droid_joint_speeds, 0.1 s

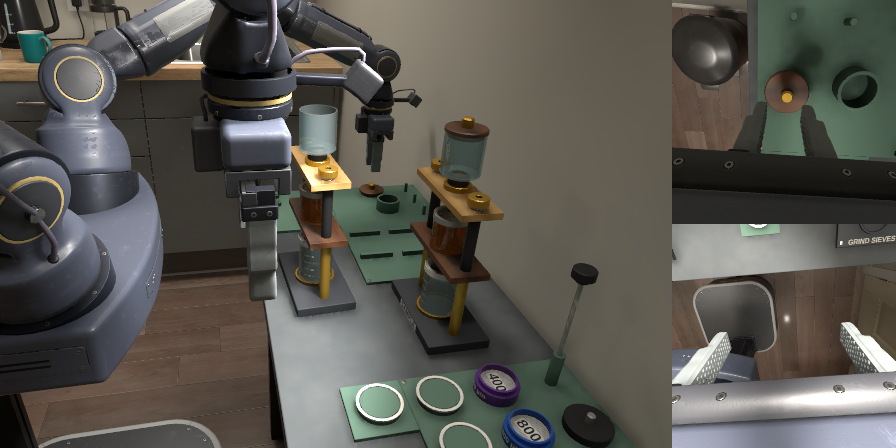R joints -46 -13 -48 118 -31 74 9, 303 -320 272, 0 0 -100, 0 -100 0, 110. L joints 16 59 7 54 -28 65 -2, 623 342 75, 0 0 -100, -2 -100 0, 33. Torso joints 530. Base. Camera 276 -710 503, 22 86 -47, 97 -22 4

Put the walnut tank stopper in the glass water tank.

[0.00, 0.00, 0.00, 0.00, 0.00, 0.00, 0.00, 0.00, 0.00, 0.01, 0.00, 0.01, 0.00, -0.02, 0.01, 0.70, 0.000, 0.000, 0.000, 0.00]
